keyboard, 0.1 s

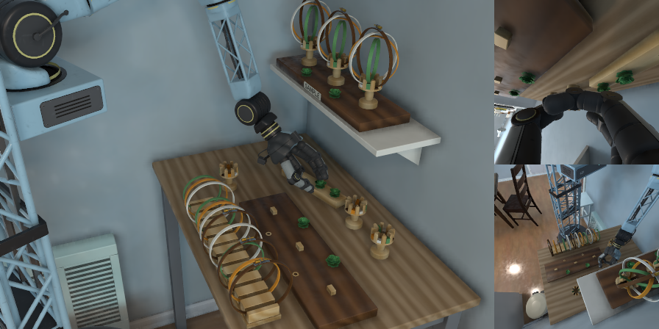R 186 854 1324, 62 70 -36, 47 3 88, 53, tips 0 -23 176, 30 -25 119, 0 54 177, -30 31 178. Base. Camera 949, 0 51 86, 100 0 0

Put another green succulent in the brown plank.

> d1 f2 w19 q1
